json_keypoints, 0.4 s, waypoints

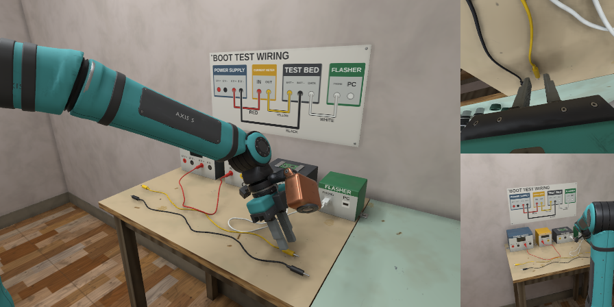R 564 -319 35, -4 -48 -88, 100 -8 0, 26. Camera 56 -534 439, 76 56 -33, 58 -81 -3
{"arm": {"points": [568.7, -261.3, 140.4, 540.9, -316.7, 35.1, 586.7, -320.6, 35.1]}}

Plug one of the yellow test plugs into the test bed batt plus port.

{"arm": {"points": [568.9, -261.6, 121.9, 541.0, -317.0, 16.6, 586.8, -321.0, 16.6]}}
